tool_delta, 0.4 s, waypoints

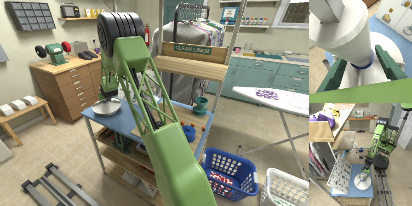R -373 559 913, -41 65 64, 85 0 53, 68. Base. Head -17 33. Camera 667, 0 55 84, 100 0 0

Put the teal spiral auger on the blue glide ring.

R424500374 B500500500
